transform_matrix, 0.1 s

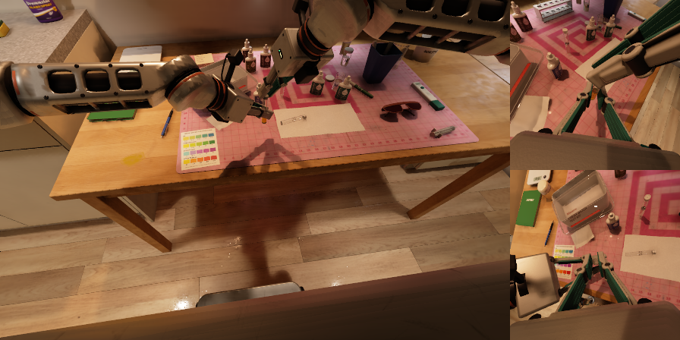R 641 -102 166, 43 34 -83, 34 -92 -20, 14. L 640 -98 99, 39 -66 -64, -87 -50 0, 12. Camera 177 -9 503, 55 -7 -83, -13 -99 0
right matrix: 0.835 0.337 0.434 0.641 0.195 -0.920 0.340 -0.102 0.514 -0.200 -0.834 0.166; gripper: 0.014
left matrix: 0.320 -0.865 0.386 0.640 -0.559 -0.501 -0.661 -0.098 0.765 -0.004 -0.644 0.099; gripper: 0.012

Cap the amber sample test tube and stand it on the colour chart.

right matrix: 0.825 0.341 0.451 0.642 0.219 -0.928 0.301 -0.103 0.521 -0.150 -0.840 0.165; gripper: 0.000
left matrix: 0.320 -0.865 0.387 0.640 -0.558 -0.502 -0.661 -0.097 0.766 -0.004 -0.643 0.099; gripper: 0.000
